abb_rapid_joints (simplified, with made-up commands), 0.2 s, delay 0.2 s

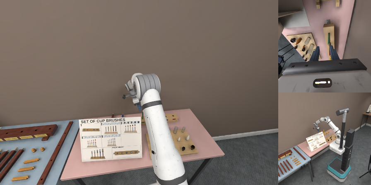R joints -4 45 80 -18 66 -69, 663 -21 208, -14 -30 -95, 98 -15 -9, 34. Torso joints 549. Base. Camera 10 131 819, 81 -18 -56, -22 -98 0
MoveAbsJ [-4.0,44.6,79.8,-18.2,66.0,-69.0], v10, fine, tool0;
g_MoveTo 34.3;
Set_torso [548.9];
Set_base [0.0,0.0,0.0];

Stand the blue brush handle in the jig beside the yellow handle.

MoveAbsJ [-5.5,46.8,78.2,-9.9,59.4,-103.6], v200, fine, tool0;
Set_base [-0.2,0.0,0.0];
